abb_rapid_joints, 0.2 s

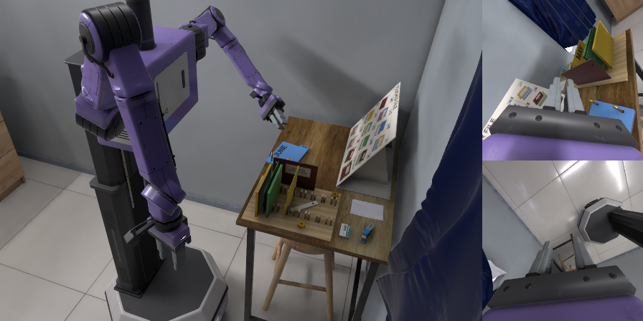R joints 158 14 -28 140 -1 -17 -91, 297 -380 201, 0 0 -100, -94 35 0, 40. L joints 90 103 42 111 32 -53 -14, 382 331 182, 63 -76 -16, -45 -19 -87, 13. Torso joints 813. Base. Camera 659 -935 992, -26 75 -61, 94 33 1
T_ROB_R: MoveAbsJ [157.9,13.8,-27.7,139.8,-1.2,-16.9,-90.6], vmax, fine, tool0;
T_ROB_R: g_MoveTo 40.0;
T_ROB_L: MoveAbsJ [89.6,103.4,41.9,111.5,32.1,-53.2,-14.2], vmax, fine, tool0;
T_ROB_L: g_MoveTo 12.5;
Set_torso [813.0];
Set_base [0.0,0.0,0.0];

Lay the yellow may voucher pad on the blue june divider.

T_ROB_R: MoveAbsJ [157.9,13.9,-27.7,139.7,-1.2,-17.0,-90.6], vmax, fine, tool0;
T_ROB_L: MoveAbsJ [81.2,98.4,64.6,113.3,2.4,-52.2,32.4], vmax, fine, tool0;
